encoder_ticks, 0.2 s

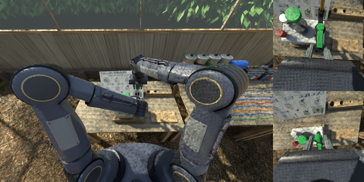R joints -43 33 -14 86 -18 62 37, 490 -9 332, 21 1 -98, 2 -100 0, 37. L joints -29 31 24 123 -72 51 104, 375 -10 243, 50 1 -87, 1 -100 0, 34. Torso joints 506. Base. Head 0 49. Camera 50 0 797, 66 0 -75, 0 -100 0
1562,2428,1893,3023,1847,2757,2465,37,1715,2401,2321,3450,1226,2625,3235,34,506,0,0,2048,2048,2603

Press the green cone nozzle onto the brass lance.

1562,2429,1893,3025,1847,2754,2465,38,1715,2401,2321,3451,1225,2625,3238,45,506,0,0,2048,2048,2603
